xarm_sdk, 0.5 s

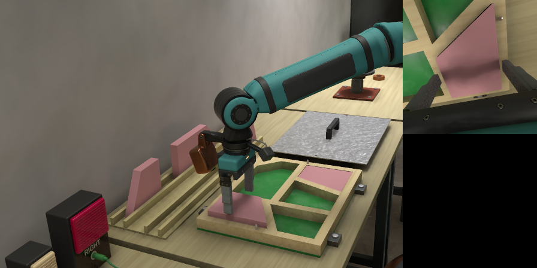R 597 392 60, 0 0 -100, 9 100 0, 110. Base. Camera 220 1420 646, 38 -85 -36, -92 -39 -6
arm.set_servo_cartesian([596.7, 392.4, 60.3, 179.8, -0.1, 174.6])
arm.set_gripper_position(850)
base.move(0.0, 0.0, 0.0)

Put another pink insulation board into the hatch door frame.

arm.set_servo_cartesian([602.0, 391.9, 61.4, 179.9, 0.3, 174.6])
arm.set_gripper_position(587)
